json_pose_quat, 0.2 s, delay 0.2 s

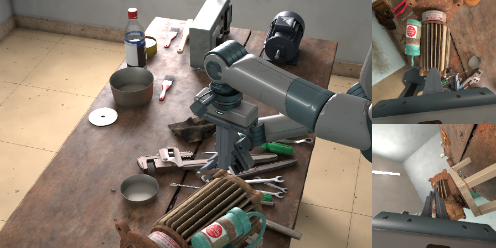R 604 -290 205, 85 50 18, -21 64 -74, 9. L 645 -141 375, 0 0 -100, 48 -88 0, 0. Camera 1167 725 1284, -35 -70 -62, -89 46 -2
{"right": {"position": [0.604, -0.290, 0.205], "rotation": [0.760, -0.406, 0.493, -0.122], "gripper": 0.009}, "left": {"position": [0.645, -0.141, 0.375], "rotation": [0.001, -0.969, -0.246, -0.001], "gripper": 0.000}}

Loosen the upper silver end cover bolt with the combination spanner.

{"right": {"position": [0.606, -0.275, 0.193], "rotation": [0.776, -0.344, 0.524, -0.069], "gripper": 0.000}, "left": {"position": [0.645, -0.142, 0.375]}}
